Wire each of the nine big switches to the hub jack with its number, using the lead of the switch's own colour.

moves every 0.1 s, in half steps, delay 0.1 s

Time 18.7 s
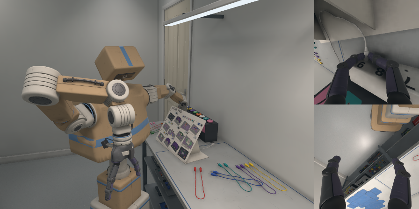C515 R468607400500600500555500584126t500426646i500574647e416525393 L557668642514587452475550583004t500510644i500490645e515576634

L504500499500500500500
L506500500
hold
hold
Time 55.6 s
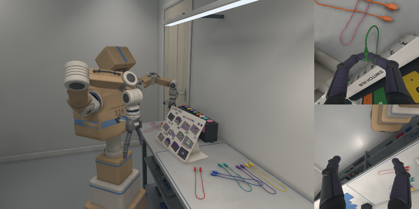C515 R469607464500600500540500592126t500426646i500574647e418524448 L527649699492600494542509590004t500510644i500490645e482560701

Re503500503 L529490476494466505500e536522484
Re501498503 L531490476497462501500e525510487
L531490476498462499500e519500491
L531488476501460498500
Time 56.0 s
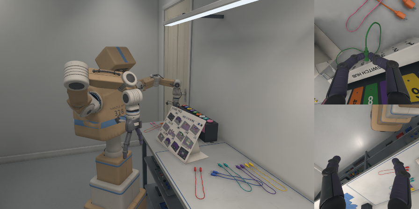C515 R469607464500600500540500592126t500426646i500574647e418524448 L534648693491599488516514598004t500510644i500490645e490564697

L544488472508452496500
L561490465515444492500
L569498467517454493500
L570506478516474495500
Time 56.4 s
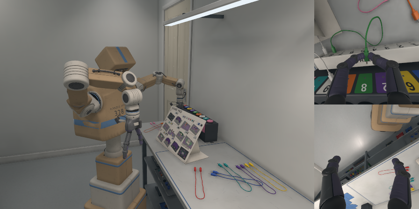C515 R469607464500600500540500592126t500426646i500574647e418524448 L546646688498600494479506598004t500510644i500490645e496558693

L554508490511488497500
L534504498
L514498502
L501496503
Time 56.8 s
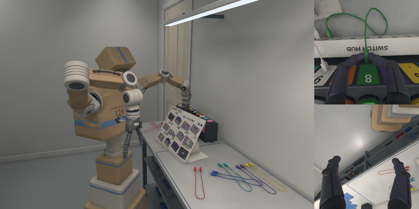C515 R469608464500600500540500592126t500426646i500574647e418524448 L557649686499600500471500596004t500510644i500490645e507553683

hold
hold
hold
L502496501
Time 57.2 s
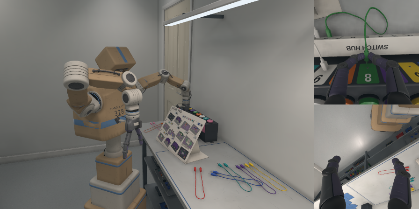C515 R469607464500600500540500592126t500426646i500574647e417524448 L557649686500600500471500596004t500510644i500490645e507553682

L505496504
L507496504
L508496502
L508496502
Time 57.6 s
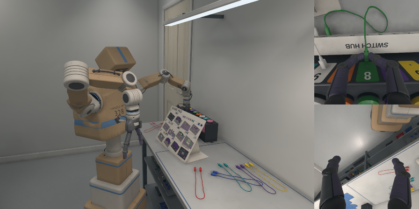C515 R469607464500600500540500592126t500426646i500574647e417524448 L559649687500600500471500596004t500510644i500490645e509553681

L508496502
L506496502
L506496502
L508496502
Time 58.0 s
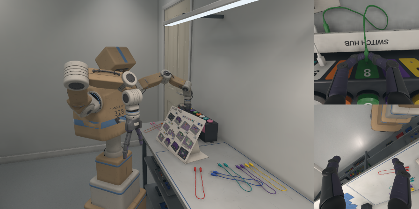C515 R469607464500600500540500592126t500426646i500574647e417524448 L561649688500600500471500596004t500510644i500490645e511554679

L510496503
L510496503
L510496503
L511496504
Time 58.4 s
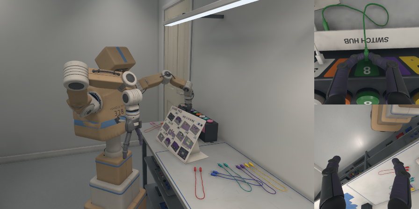C515 R468607464500600500540500592126t500426646i500574647e418524448 L563648688499600500471500596004t500510644i500490645e513555677

L516496503
L518498504
L515498505
L520496504t500470481i500542468
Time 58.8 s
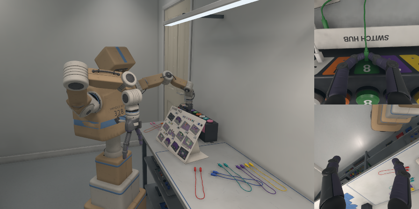C515 R468608464500600500540500592126t500426646i500574647e418524448 L564649689498600500471500596004t500510644i500490645e514556674

L522496505
hold
L501500503500500500500
L502498501501500498500
